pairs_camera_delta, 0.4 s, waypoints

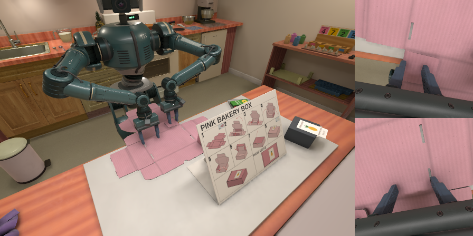R -133 102 844, 13 88 46, -85 33 -41, 70. L -23 13 947, 9 86 50, -85 33 -41, 34. Base. Camera 1426, -1 -79 -61

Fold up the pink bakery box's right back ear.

R: position x=+0 y=-2 z=-2 rotation rx=+0.7 ry=+0.3 rz=-0.2 grip=-1 | L: position x=+7 y=-20 z=-10 rotation rx=+0.4 ry=+0.1 rz=-0.1 grip=+1
